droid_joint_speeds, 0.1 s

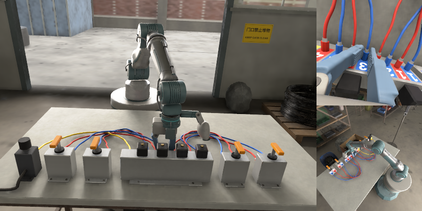R joints -13 48 67 1 65 14, 699 162 854, 0 1 -100, 1 100 1, 16. Torso joints 62. Base. Camera 1412 102 1369, -91 2 -40, 0 100 4

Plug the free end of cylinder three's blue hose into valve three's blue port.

[-0.04, -0.37, 0.22, -0.04, 0.12, 0.05, 0.69, 0.000, 0.000, 0.000, 0.00]
